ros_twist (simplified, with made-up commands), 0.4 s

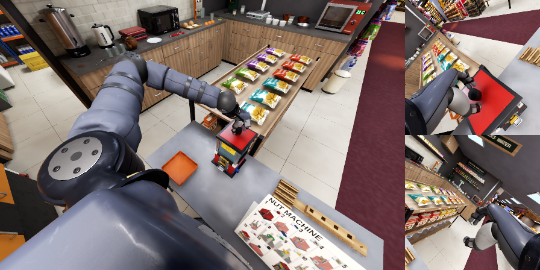R 459 -370 560, 51 24 -82, 75 34 57, 37, tips 15 20 124, 23 73 125, 6 73 126, -10 40 66, -21 39 60. L 540 184 330, -1 0 -100, -95 32 1, 42, tips 15 -18 124, 24 -75 125, 7 -75 125, -10 -41 66, -22 -39 60. Base. Head 40 52. Camera 107 49 827, 47 40 -79, 65 -76 0

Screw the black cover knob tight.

right_twist: {linear: {x: 0.000, y: 0.000, z: 0.000}, angular: {x: 0.00, y: 0.00, z: 0.00}}
right_gripper: {position: 0.038}
right_thumb: {thumb_x: 0.000, thumb_y: 0.000, thumb_z: 0.000}
right_index: {index_x: 0.000, index_y: 0.000, index_z: 0.000}
right_middle: {middle_x: 0.000, middle_y: 0.000, middle_z: 0.000}
right_ring: {ring_x: 0.000, ring_y: 0.000, ring_z: 0.000}
right_little: {little_x: 0.000, little_y: 0.000, little_z: 0.000}
left_twist: {linear: {x: 0.002, y: 0.001, z: 0.002}, angular: {x: -0.01, y: -0.01, z: 1.91}}
left_gripper: {position: 0.042}
left_thumb: {thumb_x: 0.000, thumb_y: 0.000, thumb_z: 0.000}
left_index: {index_x: 0.000, index_y: 0.000, index_z: 0.000}
left_middle: {middle_x: 0.000, middle_y: 0.000, middle_z: 0.000}
left_ring: {ring_x: 0.000, ring_y: 0.000, ring_z: 0.000}
left_little: {little_x: 0.000, little_y: 0.000, little_z: 0.000}
cmd_vel: {linear: {x: 0.000, y: 0.000}, angular: {z: 0.000}}
head: {pan: 0.00, tilt: 0.00}
